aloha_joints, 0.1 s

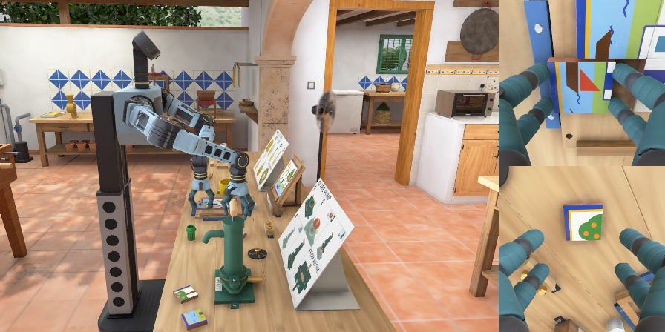R joints 80 64 -105 94 -97 66 63, 463 -351 107, 0 0 -100, -85 53 0, 66, tips 19 -41 131, 19 41 131, -19 41 131, -19 -41 131. L joints 63 2 -109 89 -118 72 97, 305 -69 27, 0 1 -100, 100 0 0, 52, tips 19 34 131, 19 -35 131, -19 -35 131, -19 34 131. Torso joints 798. Base. Camera 408 -1709 706, 7 96 -29, 100 -7 1
[1.107, 0.027, -1.905, 1.560, -2.062, 1.260, 1.696, 0.47, 0.019, 0.034, 0.131, 0.019, -0.035, 0.131, -0.019, -0.035, 0.131, -0.019, 0.034, 0.131, 1.393, 1.125, -1.829, 1.642, -1.687, 1.158, 1.108, 0.59, 0.019, -0.041, 0.131, 0.019, 0.041, 0.131, -0.019, 0.041, 0.131, -0.019, -0.041, 0.131, 0.798, 0.000, 0.000, 0.000]

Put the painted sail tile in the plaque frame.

[1.107, 0.028, -1.905, 1.557, -2.061, 1.259, 1.693, 0.48, 0.019, 0.036, 0.131, 0.019, -0.037, 0.131, -0.019, -0.037, 0.131, -0.019, 0.036, 0.131, 1.325, 1.075, -1.845, 1.574, -1.703, 1.082, 1.096, 0.53, 0.019, -0.040, 0.131, 0.019, 0.040, 0.131, -0.019, 0.040, 0.131, -0.019, -0.040, 0.131, 0.797, 0.000, 0.000, 0.000]
